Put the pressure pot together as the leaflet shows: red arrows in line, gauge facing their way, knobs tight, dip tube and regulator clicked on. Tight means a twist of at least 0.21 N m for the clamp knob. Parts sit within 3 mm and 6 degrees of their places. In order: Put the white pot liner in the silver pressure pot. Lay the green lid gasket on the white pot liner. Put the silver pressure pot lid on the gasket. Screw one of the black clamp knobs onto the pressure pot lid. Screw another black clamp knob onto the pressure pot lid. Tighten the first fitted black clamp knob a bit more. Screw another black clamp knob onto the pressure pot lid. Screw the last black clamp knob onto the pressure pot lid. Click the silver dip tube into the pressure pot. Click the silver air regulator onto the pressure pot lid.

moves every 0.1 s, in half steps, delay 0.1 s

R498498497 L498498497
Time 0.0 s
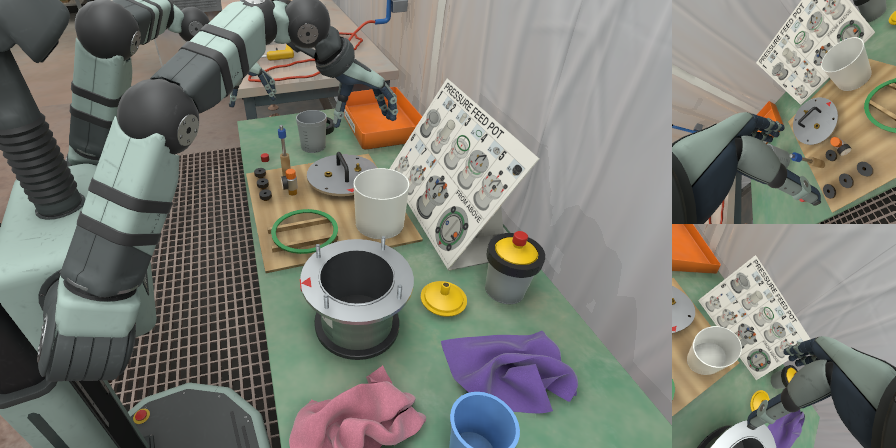C540 R508593437499600500593501537081t513490603i518589604m503590605r489590602e443561374 L447610502500600500407500464081t513510603i518411604m503411605r489410602e407552434

B499500494
B496499480
L499498496 B492499462
R498498491 B489499448
B488499441
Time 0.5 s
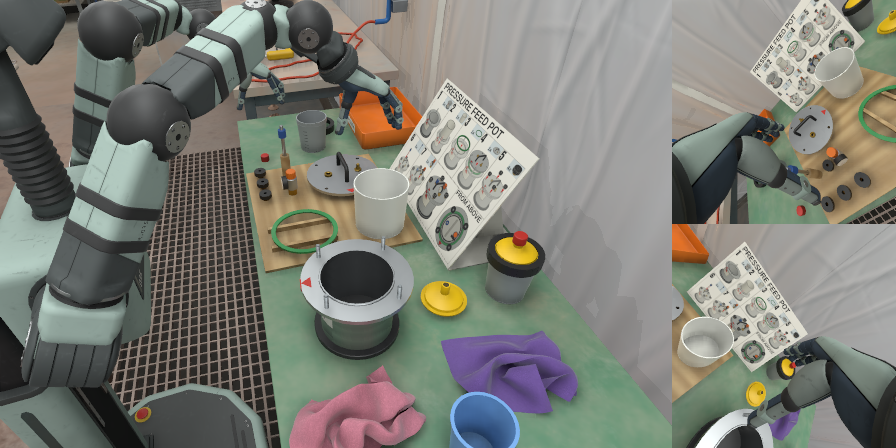C540 R510593426499600499595501530081t513490603i518589604m503590605r489590602e441561370 L454611495500600500404500471081t513510603i518411604m503411605r489410602e409552432

B489499444
B491499454
B494499471
hold
hold
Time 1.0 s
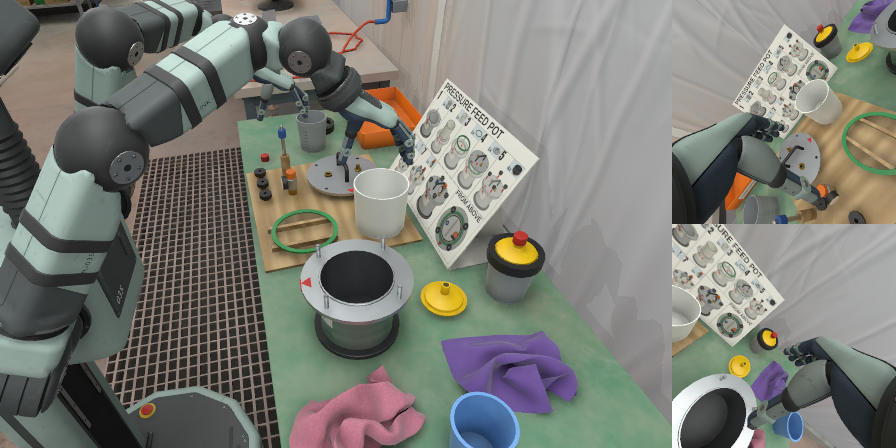C540 R511592402499600500599501515081t513490603i518589604m503590605r489590602e434561357 L467610479500600500401500487081t513510603i518411604m503411605r489410602e413552423

hold
hold
hold
R496498495
hold
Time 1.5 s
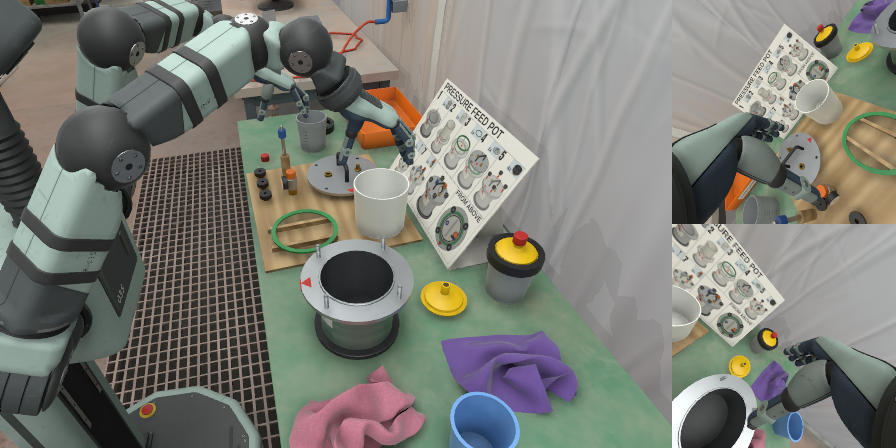C540 R511593403499600500599501515081t513490603i518589604m503590605r489590602e434561357 L467610480500600500401500487081t513510603i518411604m503411605r489410602e413552423

hold
hold
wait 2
Re505490494 L498500497e507492500
R498500497e507480490 Le510486500
Re509478488 Le513484500
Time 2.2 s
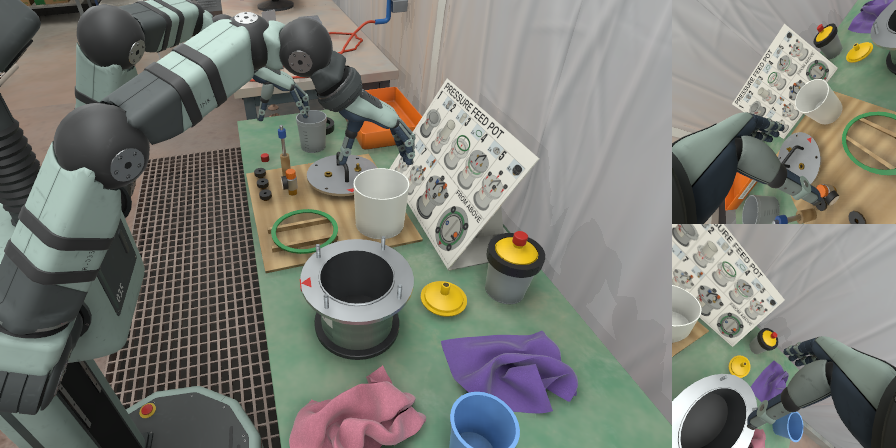C540 R511592403499600500599501515081t513490603i518589604m503590605r489590602e434560356 L467611480500600500401500487081t513510603i518411604m503411605r489410602e413551423

Re510478487 Le513484500
Re510474487 Le514480502
R498500497e512470486 Le514476502
R498500497e513468485 Le517474502
Re513466485 Le518472504
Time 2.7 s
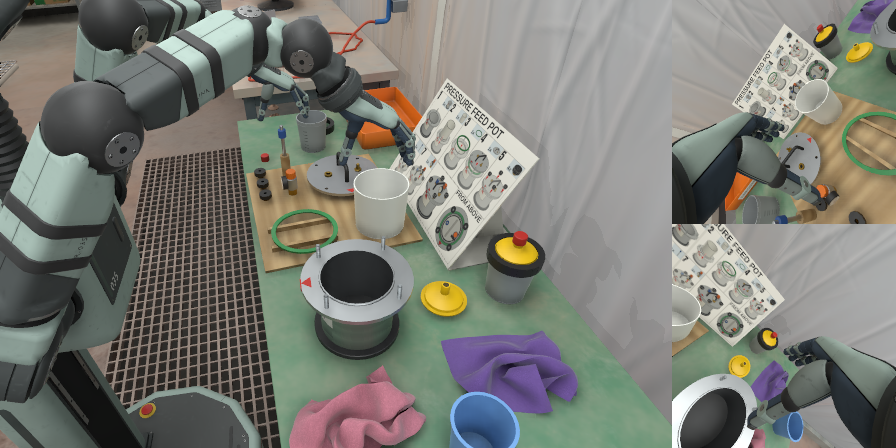C540 R511593403499600500599501515081t513490603i518589604m503590605r489590602e436552352 L467611480500600500401500487081t513510603i518411604m503411605r489410602e416545423

Re515464486 L498500497e519470505
Re516464488 Le522470506
Re517466489 Le522470506
Re517468489 Le522470509
Re517468492 Le520470510
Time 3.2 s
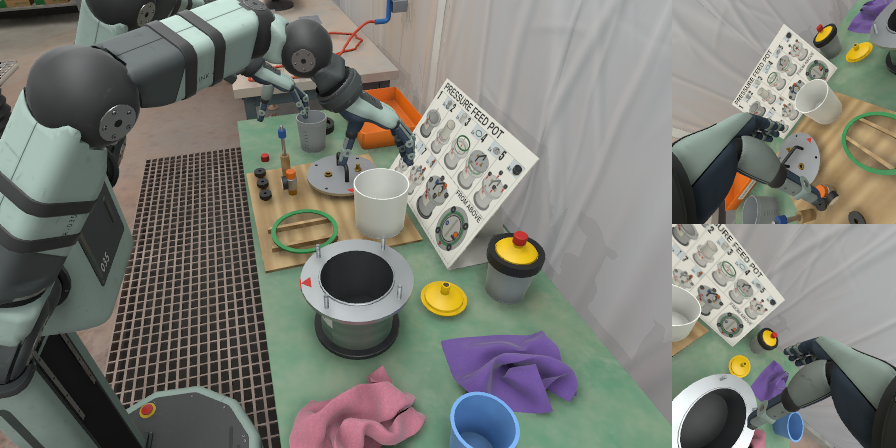C540 R511593403499600500599501515081t513490603i518589604m503590605r489590602e439543348 L467611479500600500401500487081t513510603i518411604m503411605r489410602e420537425

Re517470492 Le520470510
Re516470495 L496498498e521472511
Re518470497 Le521472511
Re518472497 Le521472511
Re516472498 Le522474513
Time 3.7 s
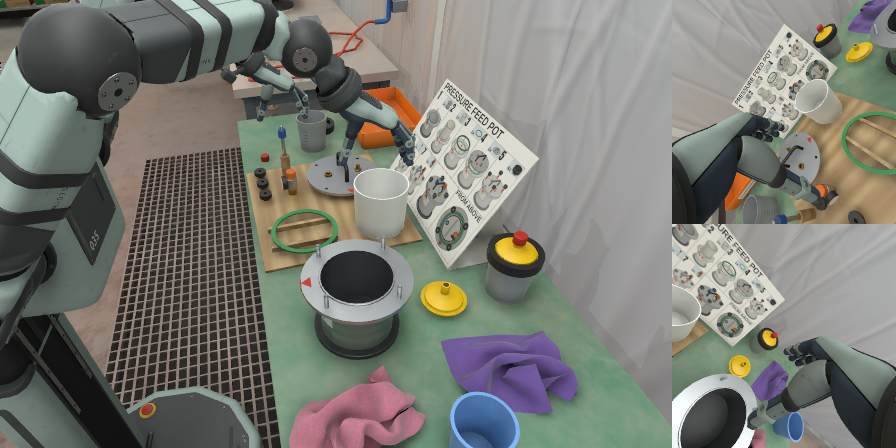C540 R511593403499600500599501515081t513490603i518589604m503590605r489590602e443534346 L467611479500600500401500487081t513510603i518411604m503411605r489410602e425529428

Re516472501 Le522476513
Re516474501 Le522476513
Re516476501 Le521476514
Re517476502 L498498497501500502500e521478514
Re514478502 Le520480513
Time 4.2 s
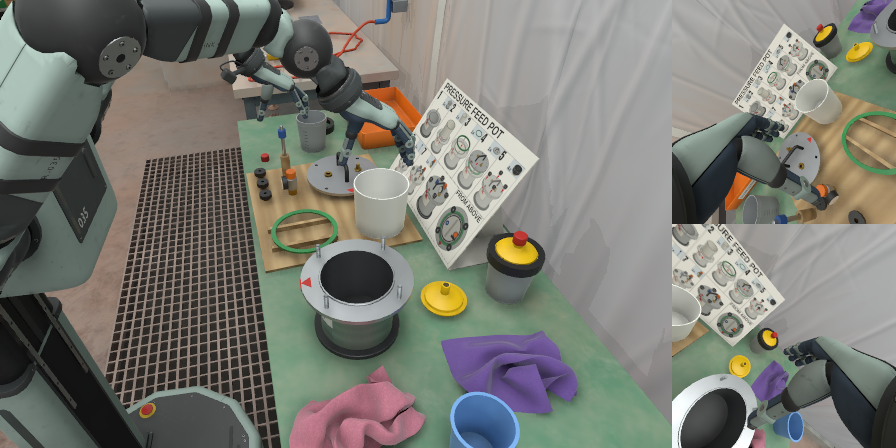C540 R511593403499600500599501515081t513490603i518589604m503590605r489590602e447526345 L467611480500600500401500487081t513510603i518411604m503411605r489410602e431522432

Re512484503 Le517486509
R499498498e510490503 L496496498e513492508
R499496498e507494502 Le509494506
hold
hold
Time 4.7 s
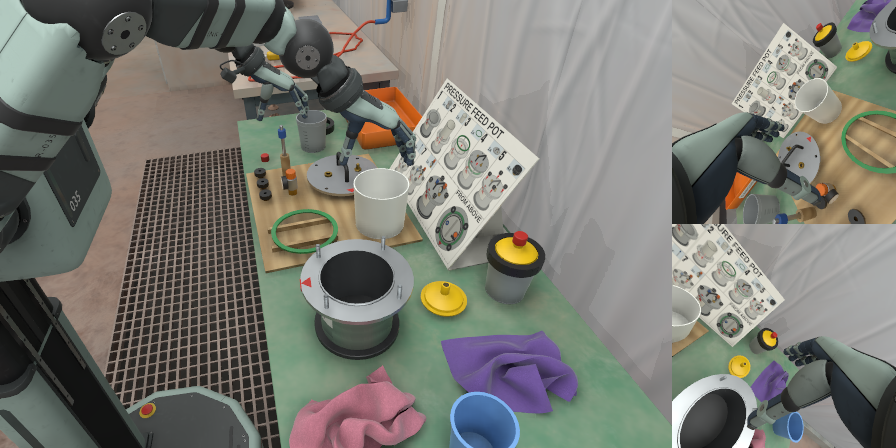C540 R511593403499600500599501515081t513490603i518589604m503590605r489590602e449521345 L467610479499600500401499487081t513510603i518411604m503411605r489410602e434518434

hold
hold
R493498468 L500472497t500499501i500502501m500502500r500502500
R490498437 L509454496502502499500t500496501i500505501m500505500r500505500
R487496407 L536472485502510499500r500505500
R484498389 L565508476500518500500t500495501i500501500m500501500r500504500
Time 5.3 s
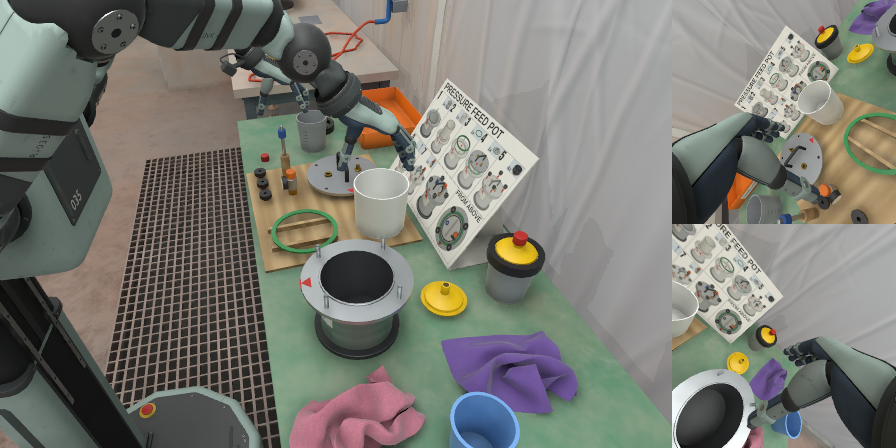C540 R510593397499600500599501515081t513490603i518589604m503590605r489590602e449519339 L468606480500600500401500487081t513509604i518413605m503412605r490412602e432516432

R486500385 L583534474500522500500t500490502i500503501m500501500
R486500390 L589546478502524499500t500498500i500501500m500501500
R485500388 L587548479500524497500t500497500i500503500
R482498388 L581546478500524497500t500493501i500505501m500503501
R478498386e473514398 L580546477500524497500t500502500i500499500m500501500e543558520
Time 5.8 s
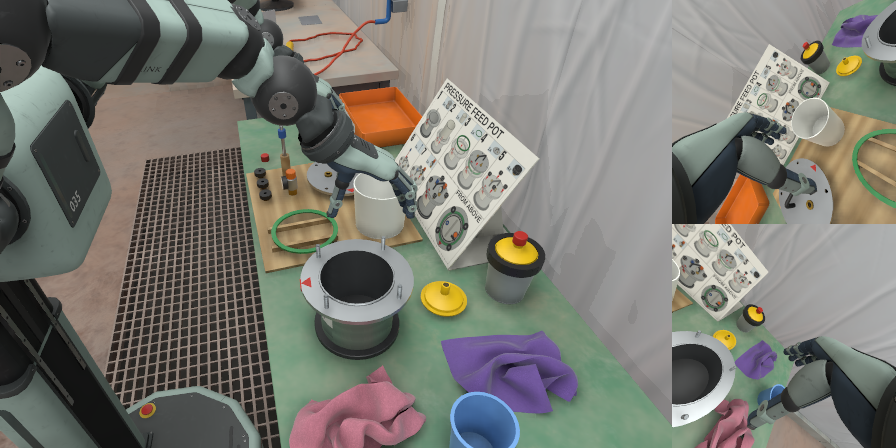C540 R507593367500600500599500515081t513490603i518589604m503590605r489590602e444516313 L489614473499600500400499507073t513502605i518418606m503415605r490416602e441525434

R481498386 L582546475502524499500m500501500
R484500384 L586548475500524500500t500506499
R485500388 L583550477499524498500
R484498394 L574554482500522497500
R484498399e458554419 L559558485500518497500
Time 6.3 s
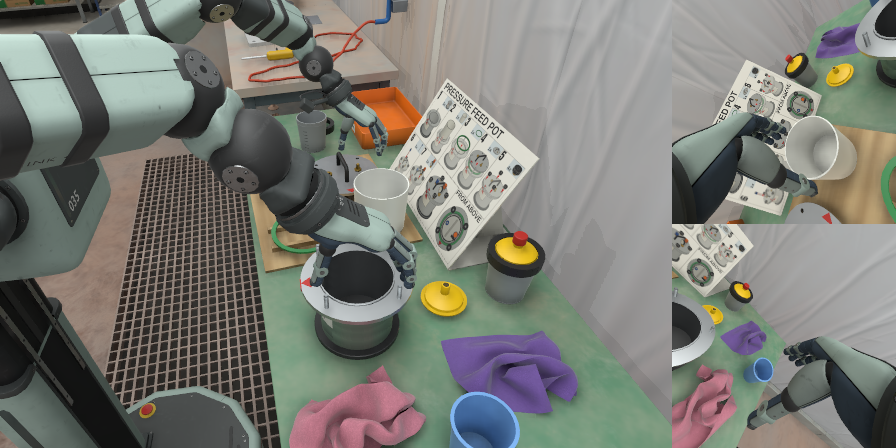C540 R503593337500600500599500515081t513490603i518589604m503590605r489590602e433521286 L512628466499600500404499529074t513504605i518417606m503417605r490416602e450541441

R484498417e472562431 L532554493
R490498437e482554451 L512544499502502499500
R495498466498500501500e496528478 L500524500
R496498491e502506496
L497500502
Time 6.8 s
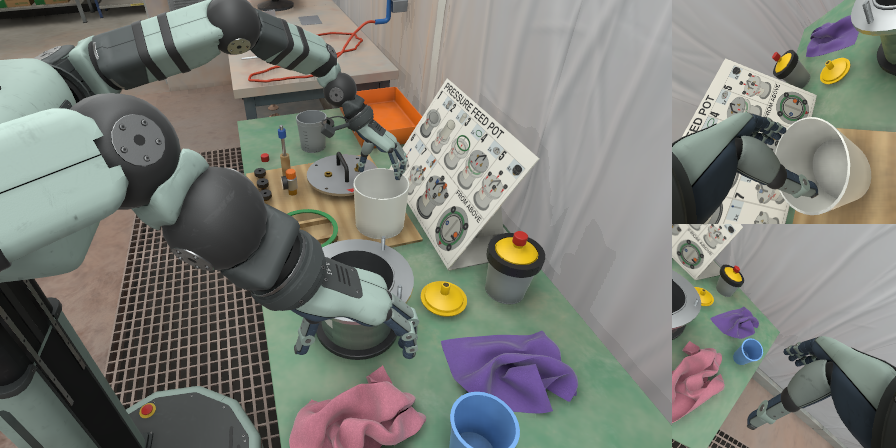C540 R501593317500600500599500515081t513490603i518589604m503590605r489590602e425535269 L520640464500600501407500537075t513505605i518417606m503417605r490416602e454554446

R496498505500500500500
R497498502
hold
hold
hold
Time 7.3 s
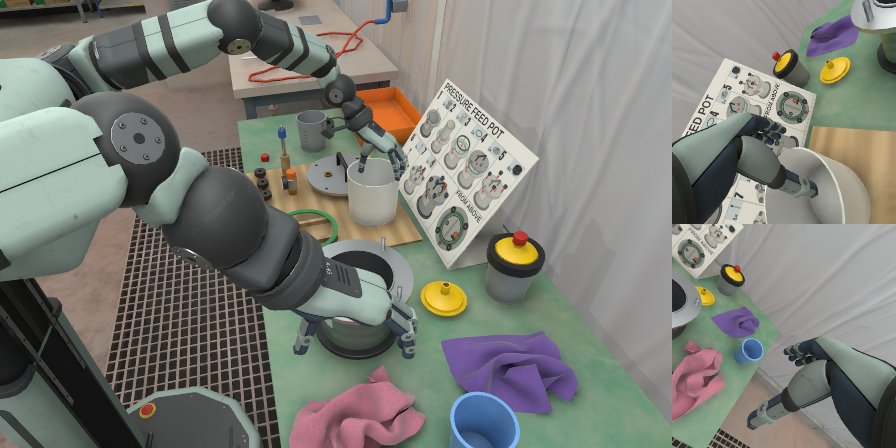C540 R500593317499600500599501515081t513490603i518589604m503590605r489590602e425534269 L520640464500600501407500537075t513505605i518417606m503417605r490416602e454554446

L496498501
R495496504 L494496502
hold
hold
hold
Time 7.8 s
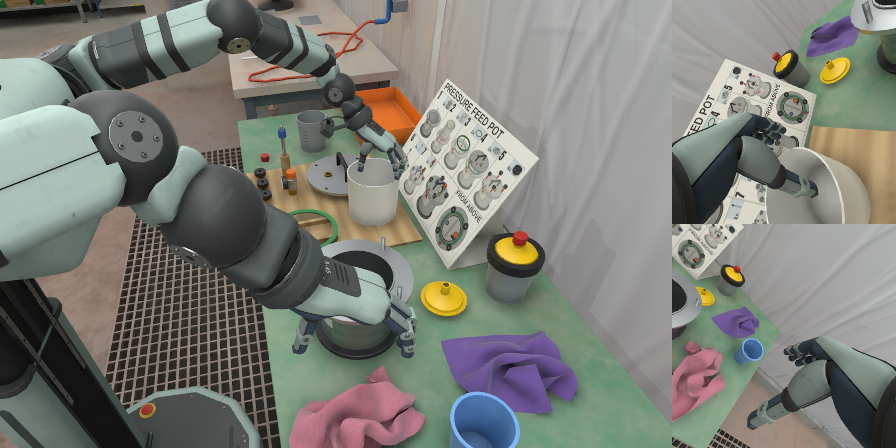C540 R500592317499600500599501515081t513490603i518589604m503590605r489590602e425534269 L520640464500600501407500537075t513505605i518417606m503417605r490416602e454553446

R497498500 L491496517
L485494536
L481504555
L479522561
L483546543
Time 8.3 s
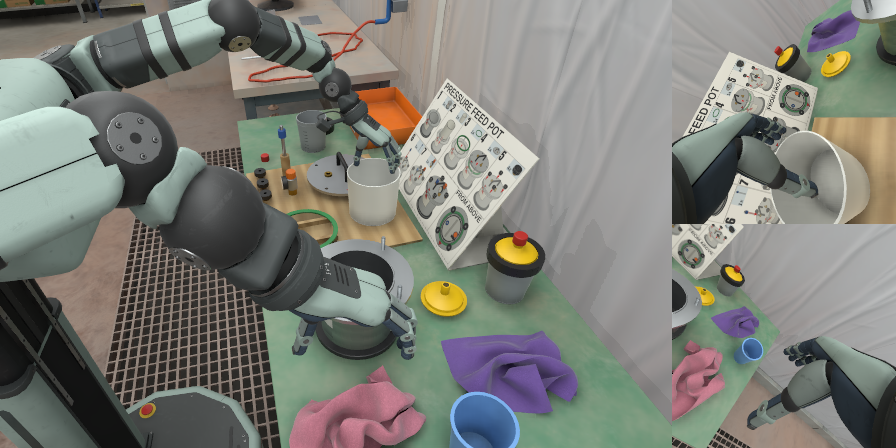C540 R500592317499600500599501515081t513490603i518589604m503590605r489590602e425534269 L517641472500600501407500537075t513505605i518417606m503417605r490416602e453554451

L492560519
L497554502
L499538498
L497520500
hold
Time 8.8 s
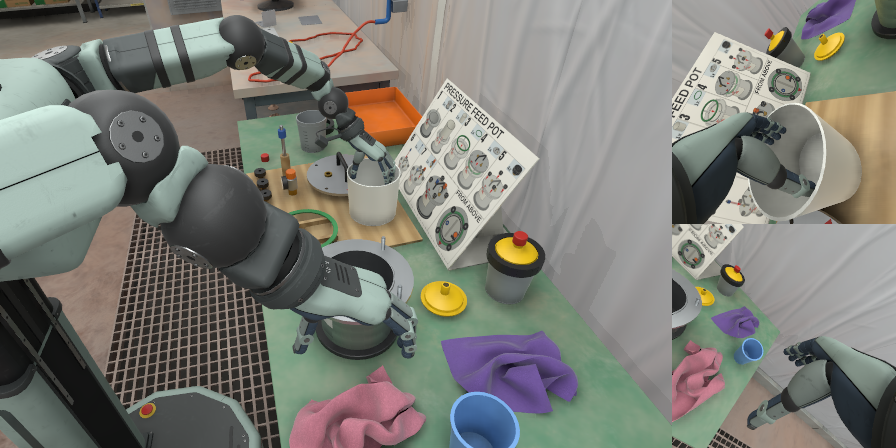C540 R500592317499600500599501515081t513490603i518589604m503590605r489590602e425534269 L516653476500600500407500537075t513505605i518417606m503417605r490416602e453564457

hold
hold
Lt499507498i500497499m500493499r500496500
Lt498514495i501491497m500491498r499491498
Lt498515494i501491497m500491498r499491498
Lt498513495i501491497m500491498r499491497
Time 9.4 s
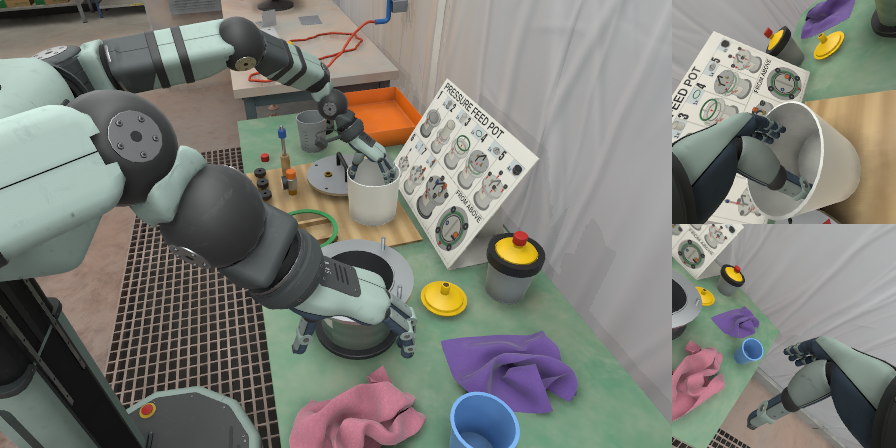C540 R500592317499600500599501515081t513490603i518589604m503590605r489590602e425534269 L516654477500600500407500537081t512508604i518415605m503414605r489414602e453565457

Lt499509496i501491497m500491498r499493497
Lt498510494i501492496m500491497r499491496
Lt498509496i501496498m500491497r499491496
Lt499510495m500491497r499491496
Lt503513494i501496498m500491497r498491496
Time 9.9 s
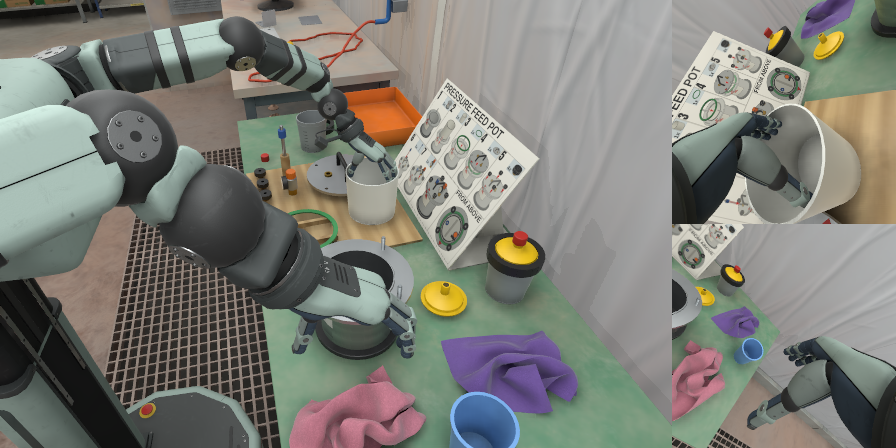C540 R500592317499600500599501515081t513490603i518589604m503590605r489590602e425534269 L516653476500600501407500537081t507512602i519404601m504406603r489405599e453565457

L497500500t507513495m500491497
Lt506515494m500491497r497492496
hold
hold
Le495498514
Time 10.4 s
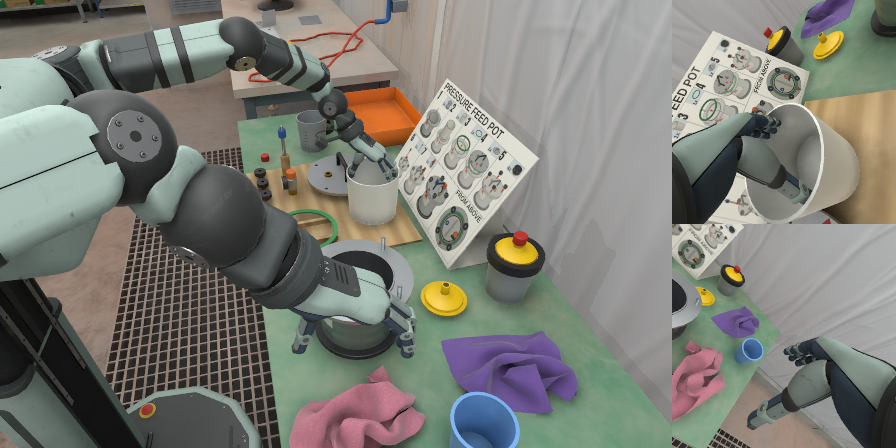C540 R500592317499600500599501515081t513490603i518589604m503590605r489590602e425534269 L516653476500600501407500537081t508510603i519402600m503402603r489403599e453565457

Le489488526
Le485484534
Le484486535
L496500501e482490536
L496500498e484494535
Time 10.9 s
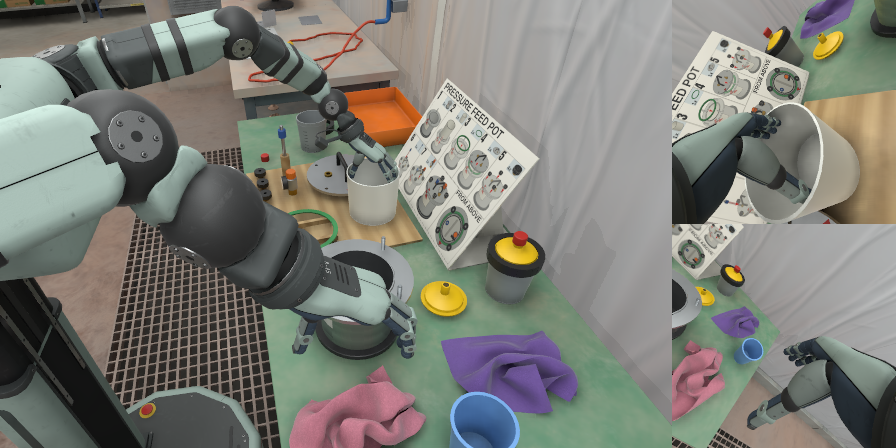C540 R500592317499600500599501515081t513490603i518589604m503590605r489590602e425534269 L516654476500600501407500537081t509510603i519402600m503402603r489403599e450561463

L496500498498500501500e481496535
Le479500536
Le478502537
Le478504534
L497480500
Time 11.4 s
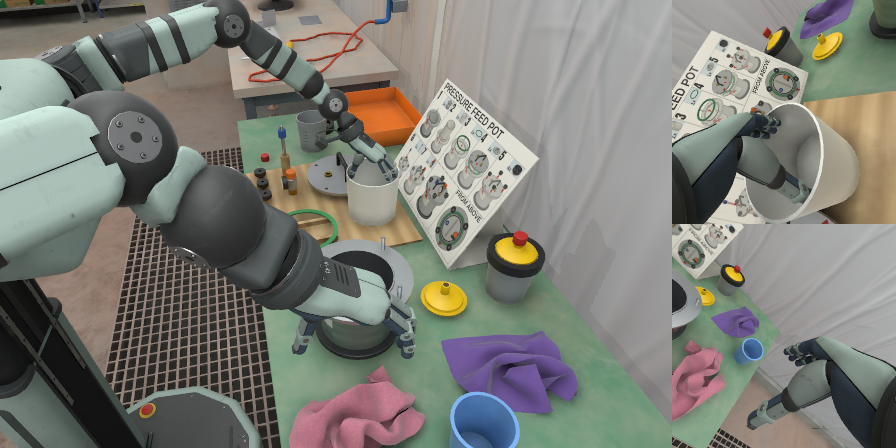C540 R500592317499600500599501515081t513490603i518589604m503590605r489590602e425534269 L516653476500600500407500537081t509510603i519402600m503402603r489403599e444559472

L497452500
L498420494
L497400482
L493396468e476424488
L491400452
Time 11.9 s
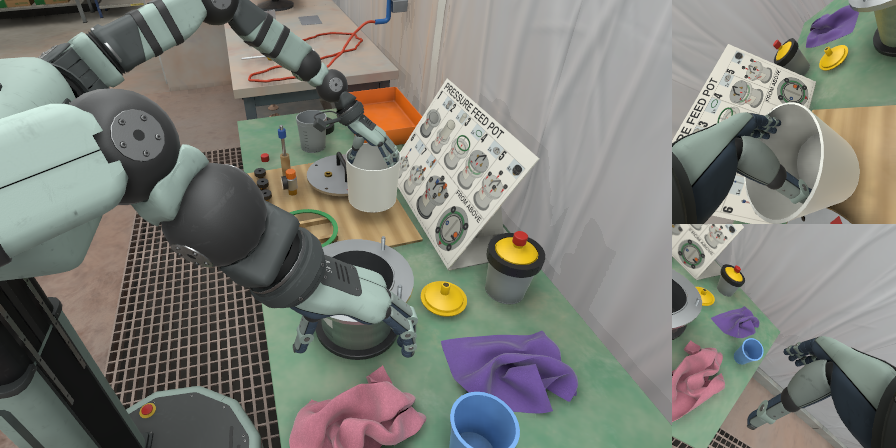C540 R500592317499600500599501515081t513490603i518589604m503590605r489590602e425534269 L516639475500600500407500537081t509510603i519402600m503402603r489403599e440547474

L488414434
L487428417
L484448407
L483460398499502498500
L482470393
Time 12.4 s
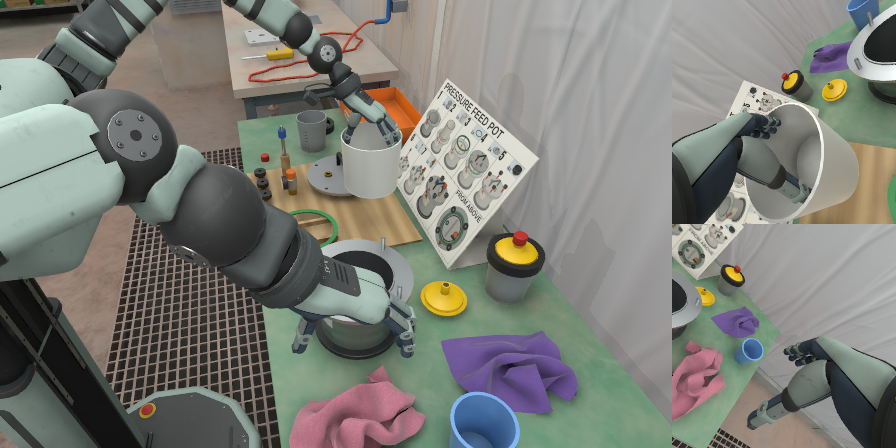C540 R500592317499600500599501515081t513490603i518589604m503590605r489590602e425534269 L513620459500600501407500537081t509510603i519402600m503402603r489403599e433528465

L482476393
L482478393
L482478393
L482478393
L482478393
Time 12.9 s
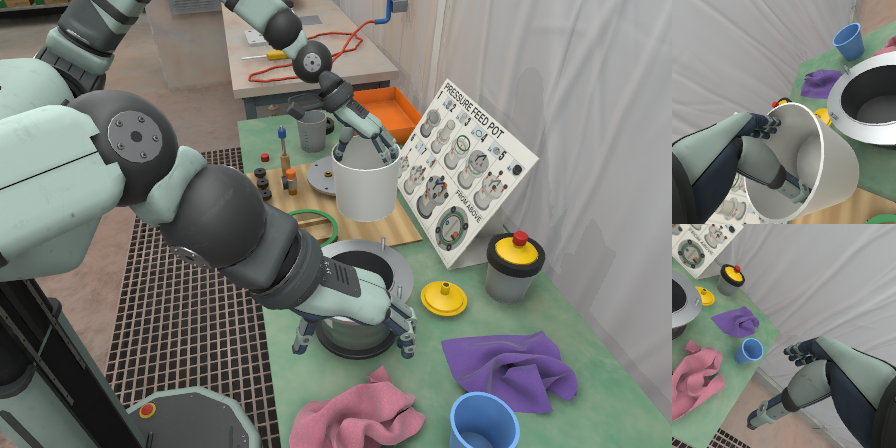C540 R500592317499600500599501515081t513490603i518589604m503590605r489590602e425534269 L508612428500600500407500537081t509510603i519402600m503402603r489403599e432519450

L482478393
L480478395
L482492401
L484512409
L488530434
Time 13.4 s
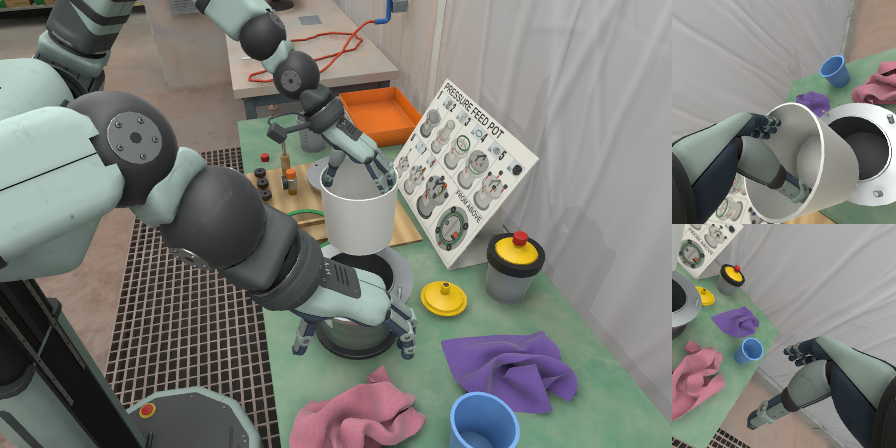C540 R500592317499600500599501515081t513490603i518589604m503590605r489590602e425534269 L503609399500600500407500537081t509510603i519402600m503402603r488403599e431514433

L493542468499500498500
L495534494
hold
L495500504
L497498502
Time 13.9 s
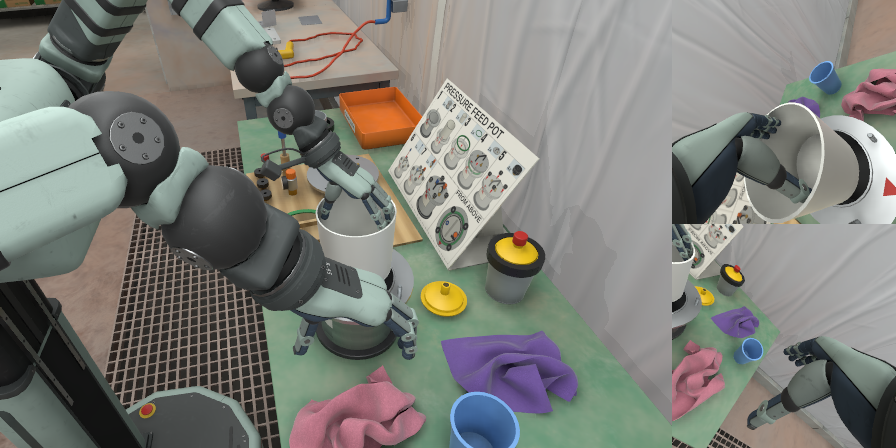C540 R500592317499600500599501515081t513490603i518589604m503590605r489590602e425534270 L502617390500600500407500537081t509510603i519402600m503402603r488403599e434518426

hold
L498498501
hold
hold
hold
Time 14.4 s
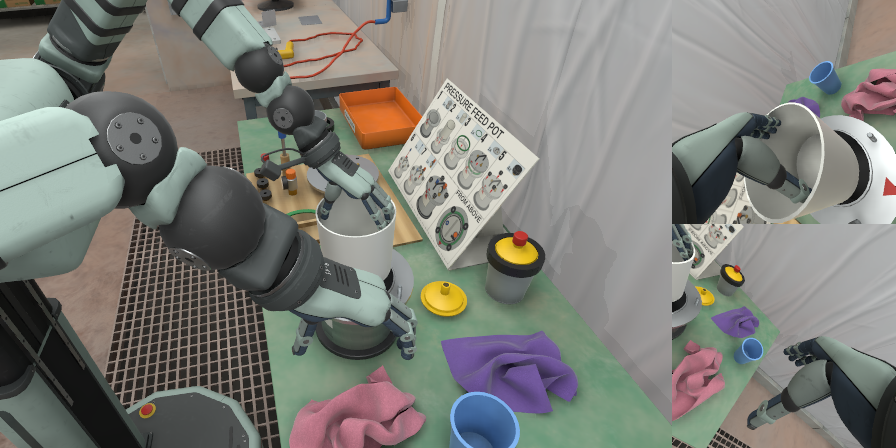C540 R500592317499600500599501515081t513490603i518589604m503590605r489590602e425534269 L502617390500600500407500537081t509510603i519402600m503402603r488403599e434518426

L496498505
hold
hold
L498518494498500501500
L499538488
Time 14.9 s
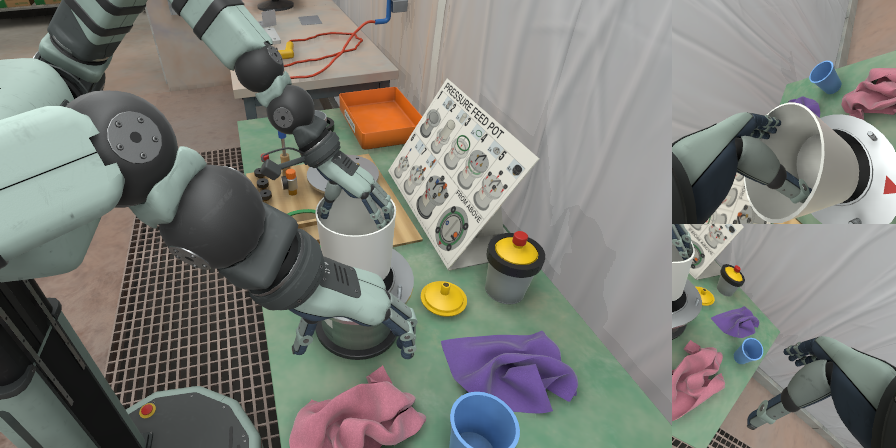C540 R500592317499600500599501515081t513490603i518589604m503590605r489590602e425534269 L502617391500600500407500537081t509510603i519402600m503402603r488403599e434518426

L498554491500500503500
L499558498
L498562501
L497562502e534546499
L497560502e535550513
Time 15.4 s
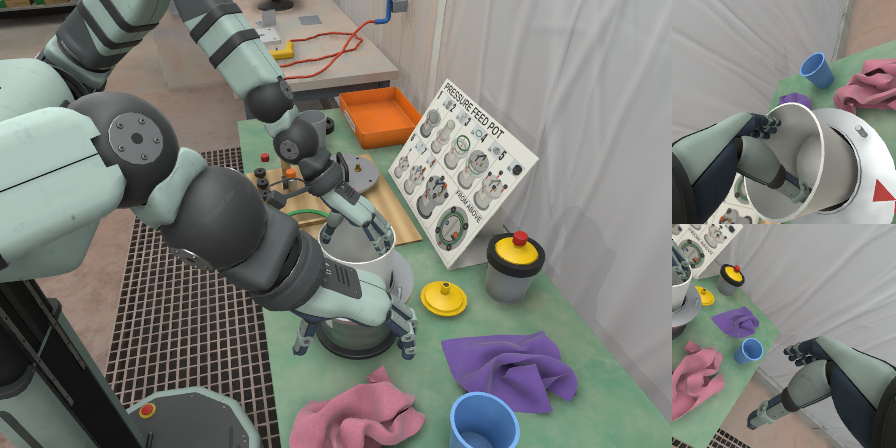C540 R500592317499600500599501515081t513490603i518589604m503590605r489590602e425534269 L502631389498600499407499537081t509510603i519402600m503402603r488403599e442527424

L497560502e535554516
L497562502e529554505
L497558502e525550496
L496550501502500499500e520544493
L498536501
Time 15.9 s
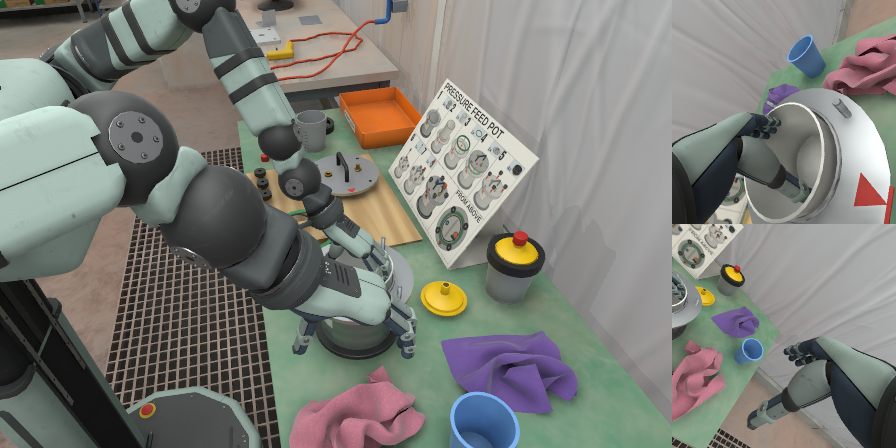C540 R500592317499600500599501515081t513490603i518589604m503590605r489590602e425534269 L502648389499600499407499537081t509510603i519402600m503402603r488403599e450540426

L497520502
L497504502
hold
hold
Lt504515494i500496498m500495499r500497500
Lt505517492m501494498r500498500
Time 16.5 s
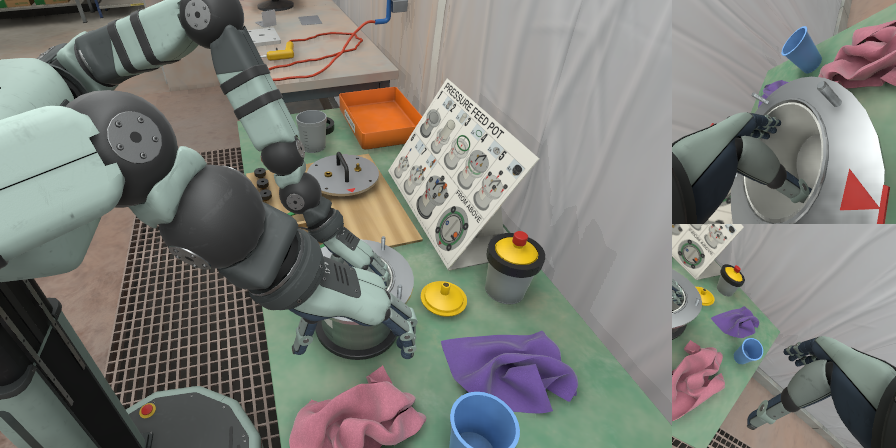C540 R500592317499600500599501515081t513490603i518589604m503590605r489590602e425534269 L502653389499600500407499537081t509510603i519402600m503401603r488403599e452545425

Lt507517493m501493498r500497499
L497498500t506515493m501491496r499493497
Lt503515493r498491496
Lt502515494m500491496
hold
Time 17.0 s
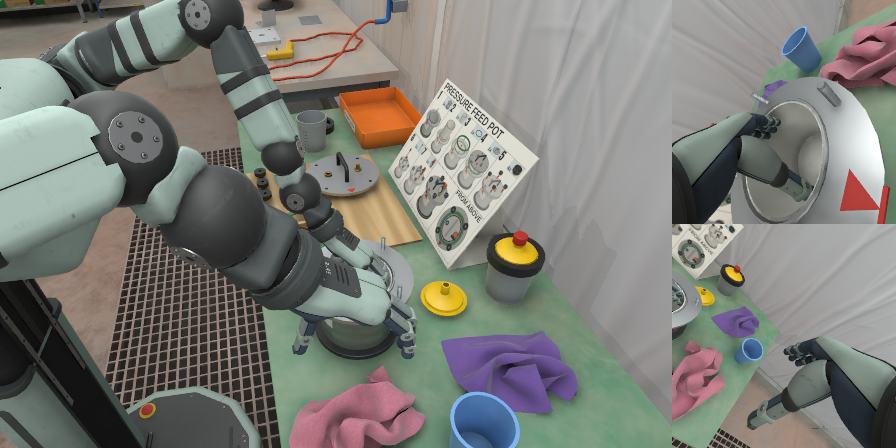C540 R500592317499600500599501515081t513490603i518589604m503590605r489590602e425534269 L502653389499600500407499537081t513509603i519401600m504400604r489403600e451545425

hold
L498500501t503515494m500496498r499498499
Lt503512495i501501500m500498499r499503500
Lt502507498i501506503m501503501r500532501
Lt501503499i501509504m501508501r502560480
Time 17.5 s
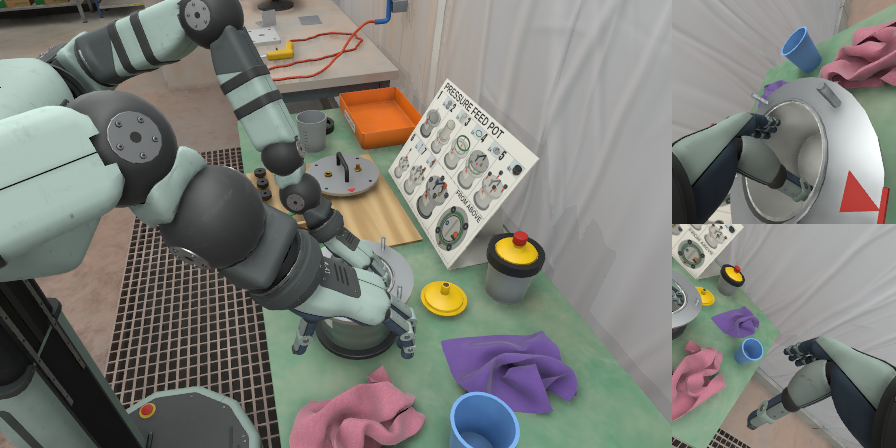C540 R500592317499600500599501515081t513490603i518589604m503590605r489590602e425534269 L502653388499600500407499537081t512510603i519402600m504401604r489404600e452545425

Lt501500500i501507503m502509501r503557462
Lm501507501r504532459
hold
hold
Lr500500495
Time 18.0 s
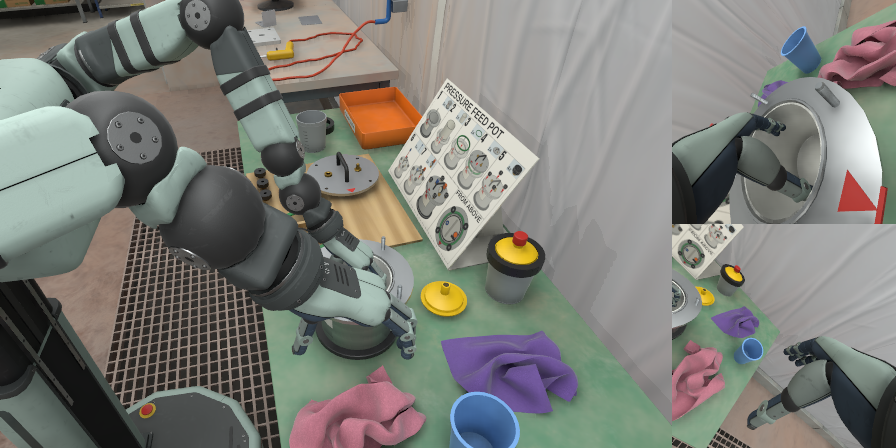C540 R500592317499600500599501515081t513490603i518589604m503590605r489590602e425534269 L502653388499600500407499537081t512509603i520413605m505410605r492467561e452545425

Lt500502500
hold
Lr500500499
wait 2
Rr500495501
Ri501500500m501500500r500472498
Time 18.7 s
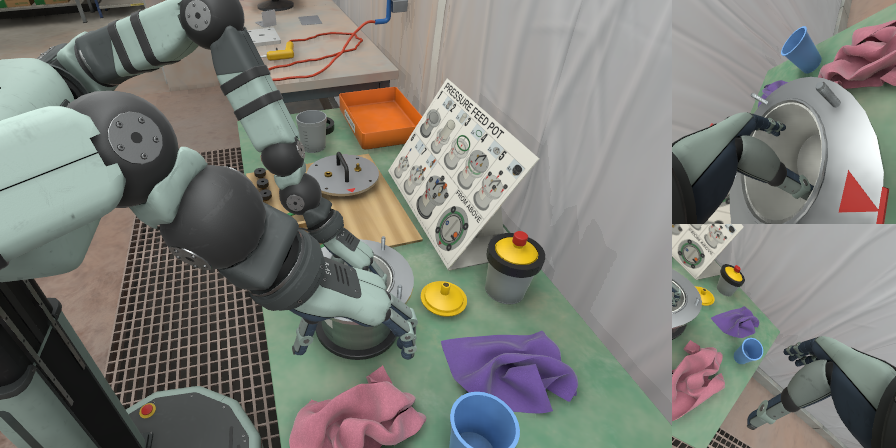C540 R500592317499600500599501515081t513490603i518589604m503590605r489590602e425534269 L502653388499600500407499537081t512510604i520413605m505410605r492467556e452545425

Ri502500500m502500500r501448478 Lt501502499
Rr502453460 Lt501503499
Rr501473458
Rr501493476
hold
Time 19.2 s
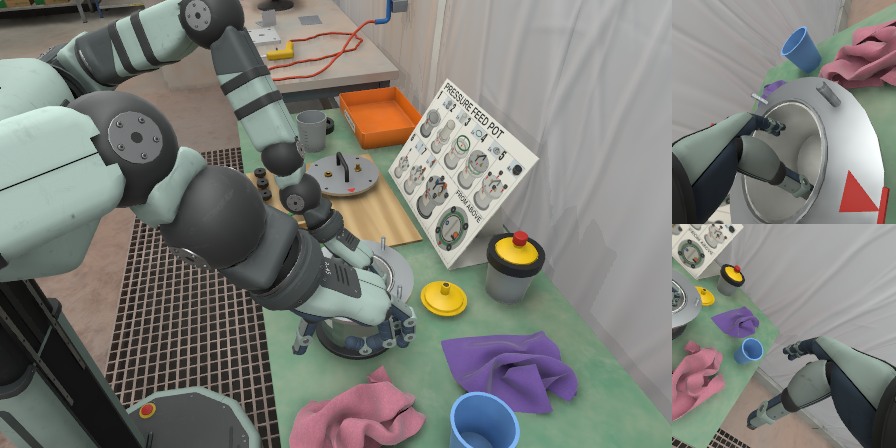C540 R500592317499600500599501515081t513490603i520589604m505590605r491535567e425534269 L502653388499600500407499537081t513510603i520412605m505410605r492467556e452545425

Rr500500495
R494494509500498500500t500503501i500494501m500497500 L497486502t500497501i500504501m500503500
R492482526500494500500t500506501i500491501m500493500e512496509 L496462501t500493501i500507501m500507500
R489486548500486500500t500509501i500489501m500490500e520496513 L495434504t500489501i500509500m500510500
R484512572500474500500t500511500i500489500m500489500e529496518 L494412509t500488500i500507499m500511500
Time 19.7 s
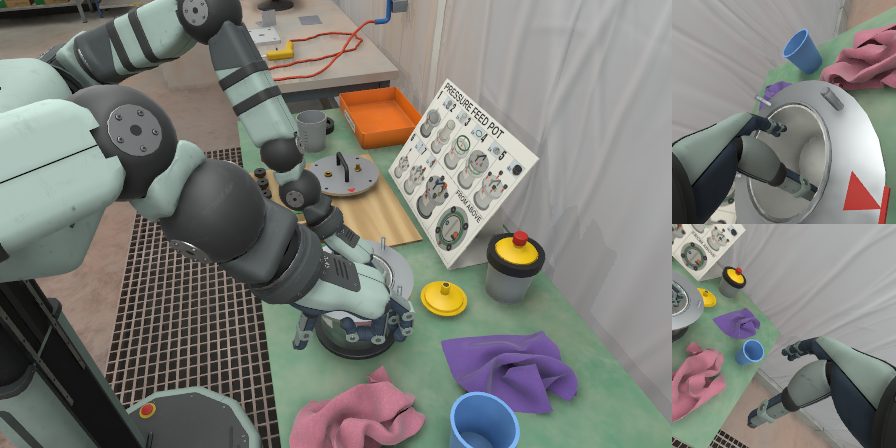C540 R500591319499600500599501517080t513492604i520583605m505587605r491534556e426534270 L502650388499600500407499537079t513507604i520418606m505413605r492467556e450542425

R482534589500466500500t500511500i500489500m500489500e535494523 L491414527500504500500t500490500m500511500
R481542595500464500500t500511500i500489500m500489500e542494529 L482432556498512501500t500490500i500505499m500511500
R483542596500462500500t500511500i500489500m500489500 L473466583498520501500t500490500i500507500m500511500
R482542599502462499500t500512500i500489500m500489500 L467500595500526500500t500489500i500509500m500511500
R481544597502462499500t500511500i500489500m500489500 L467520598500530500500t500489500i500511500m500511500
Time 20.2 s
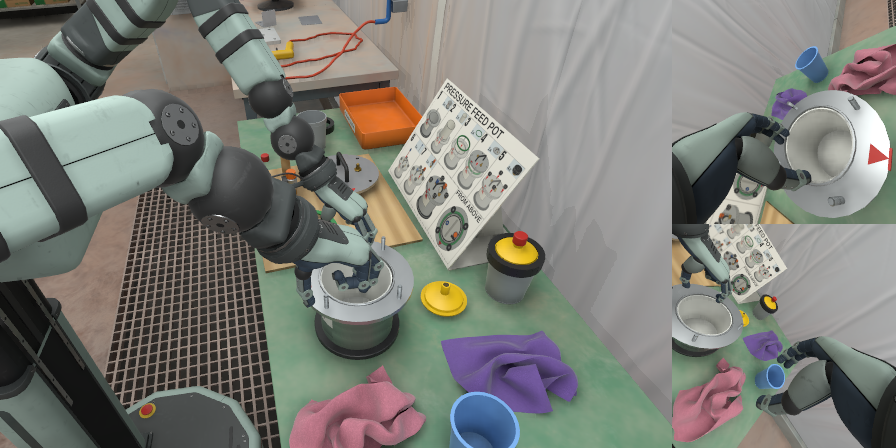C540 R496599341499600499590501545047t513508605i520566606m505570605r491534555e435532277 L498632399499600500411499545049t513491605i520428605m505430605r492467556e442527437

R480542593502464499500t500510500i500494500m500489500 L467528598500532500500t500490500i500511500m500511500
R482542592500464500500t500508500i500495500m500495500 L465528597500532500500t500497500i500511500m500505500
R482542592500464500500t500503500i500498500m500496500 L465528597500530500500t500497500i500505500m500505500
R482542592502464499500m500499500 L465530597500530500500t500499499m500502499
R482542592502462499500t500503499i500497499m500496499 L464532595500530500500t500493498i500502499m500504499r500499498
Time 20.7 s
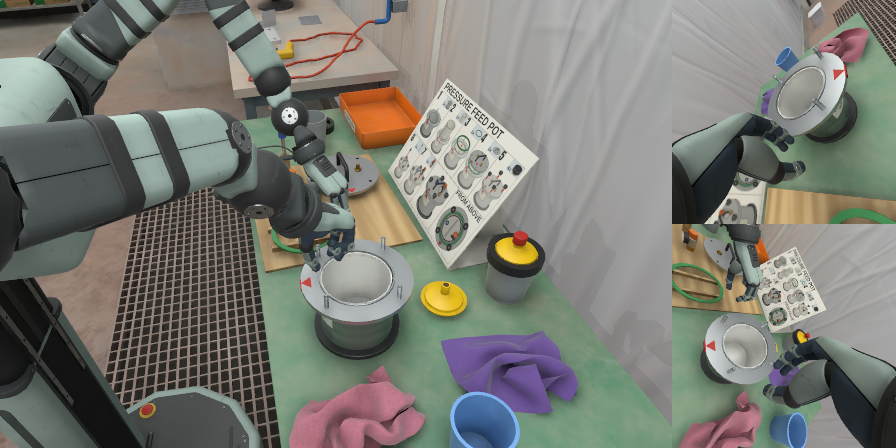C540 R492611367499600499569501572022t513522605i520556606m505557605r491534555e449531291 L490638425500600500427500568024t513480605i520443606m505443606r492467556e440531459

R482542592502462499500t500501500i501500500m500499500 L463532593500530500500t500498500i500502500m500501500r500500499
R483542593502462499500t500502500i500499500m500499500 L463534593500530500500t500498500i500502500m500501500
R482544592500464500500i500501500 L463536591500530500500t500496499i500503499m500502499r500500499
R482544592500464500500 L462540589500530500500t500501500i500501500m500499500r500500501
R482542592500464500500 L461542590500532500500i500499500
